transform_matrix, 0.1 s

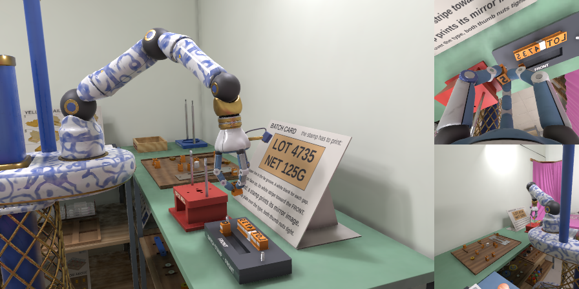R 440 -432 141, 7 -9 -99, -81 -59 0, 15, tips 0 -19 146, 8 5 142, -16 9 146. Base. Camera 99 -1294 422, 31 93 -18, 95 -32 -3
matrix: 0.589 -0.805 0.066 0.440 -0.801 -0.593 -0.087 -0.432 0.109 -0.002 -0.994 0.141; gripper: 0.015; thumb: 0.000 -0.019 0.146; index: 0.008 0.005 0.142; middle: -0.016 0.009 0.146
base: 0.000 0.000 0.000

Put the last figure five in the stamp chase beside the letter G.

matrix: 0.474 -0.878 0.063 0.411 -0.872 -0.478 -0.104 -0.467 0.121 -0.005 -0.993 0.116; gripper: 0.000; thumb: 0.000 -0.010 0.143; index: 0.006 0.004 0.141; middle: -0.009 -0.001 0.142
